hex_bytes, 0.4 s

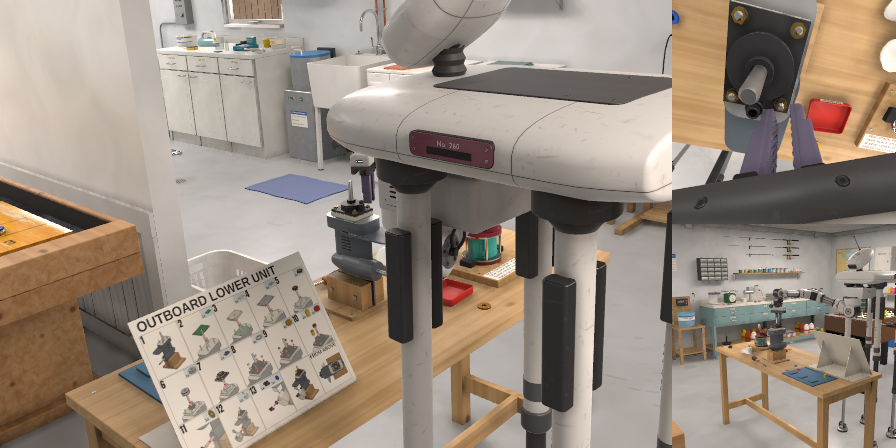R 41 565 1793, 0 100 0, 33 0 94, 13. Base. Camera 858, -2 33 94, 100 7 0

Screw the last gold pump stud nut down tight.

85777672A8017FCCC5DF2800800800
